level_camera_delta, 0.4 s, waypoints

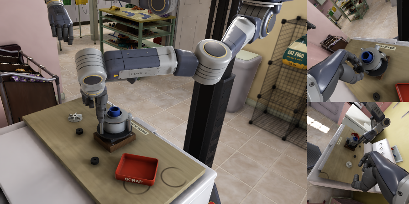R -312 294 928, 0 100 0, 53 0 -85, 16, tips 17 25 107, 17 68 108, 6 43 74, -10 40 66, -22 39 60. L -135 424 641, 0 100 0, 18 0 -98, 20, tips 15 -28 125, 24 -63 126, 6 -63 126, -10 -40 66, -22 -39 59. Base. Camera 567, 4 49 87, 100 -7 0

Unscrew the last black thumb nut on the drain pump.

R501499499500500500500t500499500i500499500m500500500r500500500l500500500 L501500499500418499484t500490497i499505498m500504498r500500497l501499497 B500500500
